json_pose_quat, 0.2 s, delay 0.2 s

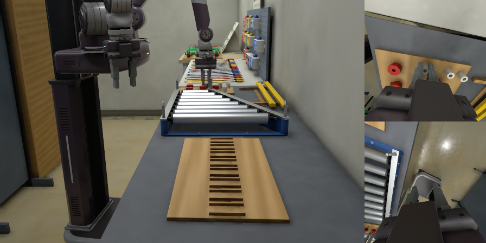R 220 -390 147, 0 0 -100, -79 -61 0, 40. L 369 248 27, 0 0 -100, 99 12 0, 16. Base. Camera 598 -1358 325, -20 94 -28, 98 20 -3
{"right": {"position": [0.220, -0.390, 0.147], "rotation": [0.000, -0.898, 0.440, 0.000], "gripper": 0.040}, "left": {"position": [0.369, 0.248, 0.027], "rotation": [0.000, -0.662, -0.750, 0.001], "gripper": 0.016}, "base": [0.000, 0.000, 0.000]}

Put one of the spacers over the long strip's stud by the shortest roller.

{"left": {"position": [0.371, 0.239, 0.043], "gripper": 0.000}}
